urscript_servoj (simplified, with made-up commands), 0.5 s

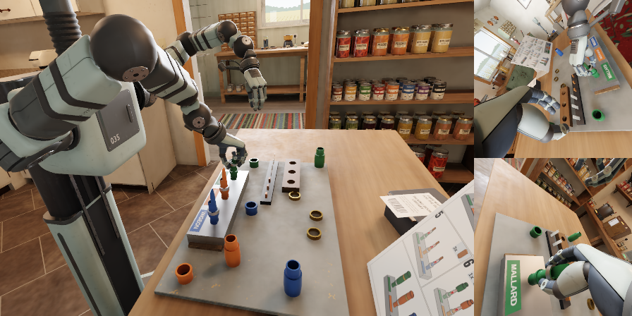R joints 121 2 66 116 43 16 -19, 395 103 89, -3 1 -100, 74 68 -1, 18, tips 13 24 104, 20 54 104, 5 56 105, -9 35 52. L joints 155 68 42 112 55 -32 -92, 438 279 217, 1 0 -100, -56 83 0, 27, tips 12 -19 105, 20 -59 105, 5 -59 105, -8 -34 56. Torso joints 726. Base. Camera 589 -563 460, -23 86 -45, 97 22 -8
right: servoj([2.1098, 0.0327, 1.1529, 2.0209, 0.7548, 0.2748, -0.3298])
right: rq_move(198)
right: set_thumb([0.013, 0.024, 0.104])
right: set_index([0.020, 0.054, 0.104])
right: set_middle([0.005, 0.056, 0.105])
right: set_ring([-0.009, 0.035, 0.052])
left: servoj([2.7129, 1.1820, 0.7342, 1.9578, 0.9614, -0.5628, -1.6088])
left: rq_move(169)
left: set_thumb([0.012, -0.019, 0.105])
left: set_index([0.020, -0.059, 0.105])
left: set_middle([0.005, -0.059, 0.105])
left: set_ring([-0.008, -0.034, 0.056])
set_torso([0.726])
set_base([0.000, 0.000, 0.0000])

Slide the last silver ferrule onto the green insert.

right: servoj([2.0899, 0.0232, 1.1362, 2.0147, 0.7436, 0.2967, -0.3376])
right: rq_move(204)
right: set_thumb([0.012, 0.026, 0.105])
right: set_index([0.020, 0.054, 0.105])
right: set_middle([0.005, 0.055, 0.105])
right: set_ring([-0.009, 0.034, 0.056])
left: set_index([0.020, -0.058, 0.105])
left: set_middle([0.005, -0.058, 0.105])
left: set_ring([-0.008, -0.034, 0.055])
set_base([0.000, 0.000, -0.0002])
